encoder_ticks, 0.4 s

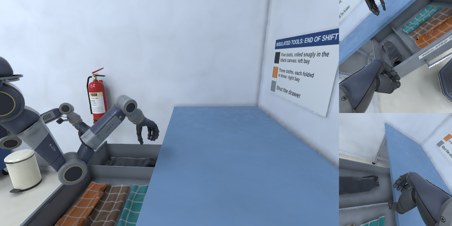R joints 14 29 4 97 11 -91 -13, 540 -289 903, 0 5 -100, 100 0 0, 40, tips 15 19 124, 21 74 125, 4 75 125, -13 74 122, -27 77 110. L joints 45 26 -65 99 44 -83 -29, 430 84 812, -9 5 -99, -51 86 9, 0, tips 15 -39 125, 21 -54 126, 4 -55 126, -13 -51 122, -27 -54 110. Torso joints 566. Base. Camera -21 -868 1282, 76 58 -30, 60 -80 -4
2204,2380,2094,3157,2171,1012,1898,40,15,19,124,21,74,125,4,75,125,-13,74,122,-27,77,110,2555,2348,1306,3172,2549,1109,1712,0,15,-39,125,21,-54,126,4,-55,126,-13,-51,122,-27,-54,110,566,0,0,2048

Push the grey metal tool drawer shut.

2204,2380,2094,3157,2171,1012,1897,40,15,20,125,21,74,126,4,75,125,-13,74,122,-27,77,110,2572,2306,1287,3135,2521,1154,1667,0,19,-69,111,20,-36,119,4,-44,121,-13,-51,122,-27,-53,110,566,0,0,2048
